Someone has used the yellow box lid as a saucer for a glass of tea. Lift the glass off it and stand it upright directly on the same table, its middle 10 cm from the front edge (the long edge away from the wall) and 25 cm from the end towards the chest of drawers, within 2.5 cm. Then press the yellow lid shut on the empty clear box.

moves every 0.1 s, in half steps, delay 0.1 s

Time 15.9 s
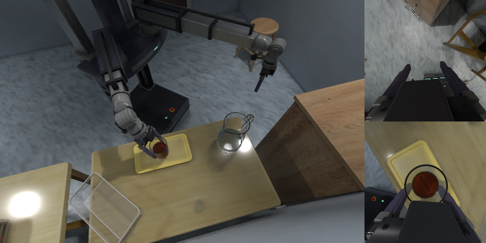C560 R459684320533594487464500407074e429626351 L596688415500600500448500415080e575626428

hold
hold
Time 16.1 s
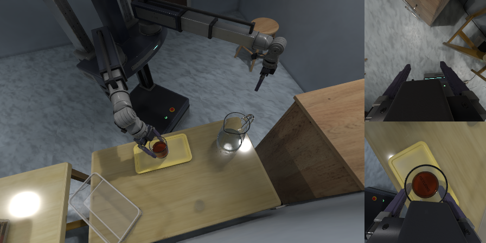C560 R459683320533594487464500407074e429624351 L596687415500600500448500415080e575624428

hold
R506496503
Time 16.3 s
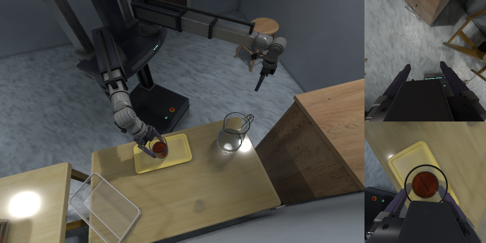C560 R459683320533594487464500407074e429624351 L596687414500600500448500415080e575624428

R515496505500498500500
R527496508500494500500
